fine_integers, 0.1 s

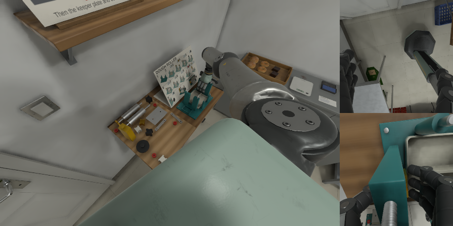R 522 -667 70, 0 1 -100, -22 97 1, 38, tips 0 -28 145, 23 27 147, 0 27 147, -23 27 147. L 294 468 577, 0 -2 -100, 0 -100 2, 126, tips 0 76 145, 23 -74 147, 0 -74 147, -23 -74 147. Base. Head -36 56. Camera 111 -42 766, 45 -32 -83, -59 -81 0
52191,-66681,7044,3547,-31194,-102,3788,0,-2821,14469,2303,2650,14655,0,2736,14658,-2303,2676,14655,29392,46818,57742,31248,48,-44,12610,0,7574,14486,2303,-7404,14655,0,-7404,14655,-2303,-7405,14655,0,0,0,-6256,9818

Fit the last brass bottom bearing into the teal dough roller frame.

52269,-66604,9298,3552,-31196,-104,4309,0,-3144,14453,2303,2906,14653,0,2992,14656,-2303,3003,14650,29393,46816,57743,31244,47,-27,12610,0,7574,14486,2303,-7404,14655,0,-7404,14655,-2303,-7405,14655,3,4,0,-6230,9813
